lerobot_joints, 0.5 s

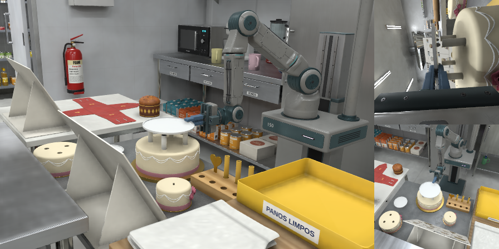R joints 19 48 9 131 -13 -87 -97, 628 -67 163, 100 0 0, 0 -2 -100, 6. Torso joints 512. Base. Camera 1422 993 557, -57 -77 -29, -81 59 2
{"j1.pos": 19.1, "j2.pos": 47.8, "j3.pos": 8.8, "j4.pos": 131.2, "j5.pos": -13.2, "j6.pos": -87.2, "j7.pos": -96.9, "grip.pos": 6, "t1.pos": 511.8, "forward.pos": 0.0, "left.pos": 0.0, "turn_left.pos": 0.0}

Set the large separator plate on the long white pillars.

{"j1.pos": 19.0, "j2.pos": 49.8, "j3.pos": 8.2, "j4.pos": 130.2, "j5.pos": -13.6, "j6.pos": -88.0, "j7.pos": -97.2, "grip.pos": 24, "t1.pos": 511.8, "forward.pos": 0.1, "left.pos": 0.0, "turn_left.pos": 0.0}
